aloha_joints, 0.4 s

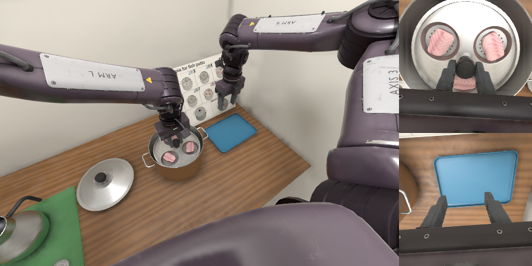R joints 121 41 -132 82 -73 25 -67, 556 -320 183, 0 0 -100, 23 -97 0, 59. L joints 120 -8 -127 86 -50 32 15, 473 -64 138, 0 0 -100, -17 98 0, 30. Torso joints 768. Base. Camera 127 -29 623, 58 -22 -79, -36 -93 0
[2.090, -0.132, -2.222, 1.494, -0.878, 0.559, 0.259, 0.27, 2.109, 0.711, -2.302, 1.427, -1.272, 0.442, -1.170, 0.54, 0.768, 0.000, 0.000, 0.000]

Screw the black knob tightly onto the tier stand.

[2.099, -0.140, -2.235, 1.497, -0.858, 0.567, -0.606, 0.18, 2.110, 0.710, -2.302, 1.426, -1.273, 0.443, -1.171, 0.54, 0.768, 0.000, 0.000, 0.000]
